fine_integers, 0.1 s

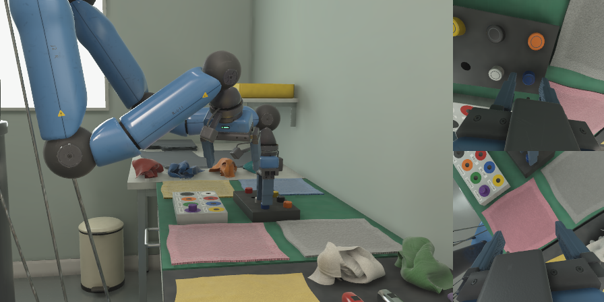R 444 -99 1004, 20 42 -88, 90 -43 0, 94. L 578 115 859, 0 0 -100, 0 -100 0, 44. Base. Camera 246 -1070 1181, 18 97 -15, 98 -18 1
44413,-9906,100368,-23819,-15092,-5918,9400,57774,11483,85925,-31415,-77,-7,4371,0,0,0

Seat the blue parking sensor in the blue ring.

44418,-9912,100347,-23818,-15093,-5920,9400,57816,11482,84904,-31418,-79,-21,3971,3,10,1
